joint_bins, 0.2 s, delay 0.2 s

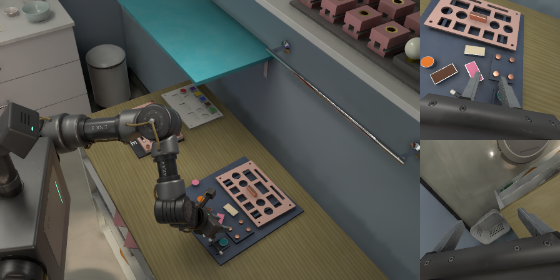R joints -18 134 22 114 -69 37 136, 417 -451 257, 0 0 -100, 0 100 0, 110. L joints 109 -11 -128 98 -76 -17 46, 584 80 55, 58 31 -75, 46 -89 0, 38. Torso joints 621. Base. Camera 421 -803 1289, 10 71 -69, 99 -14 0

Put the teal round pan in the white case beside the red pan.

128 128 128 128 128 128 128 255 127 126 129 124 128 130 126 88 128 128 128 128
